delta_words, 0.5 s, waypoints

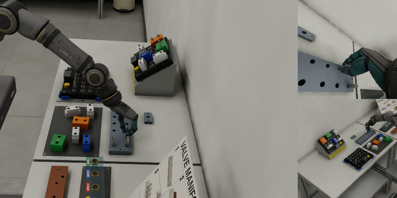R -4 830 1065, 0 100 0, 92 0 -38, 4, tips 12 30 105, 18 47 106, 3 45 104. Base. Camera 880, 4 55 84, 100 -8 0

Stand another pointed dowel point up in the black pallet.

R left 50 up 32 away 82 tipaway 3 tipleft 2 close 4t501505498i500495498m500500500 B500500500
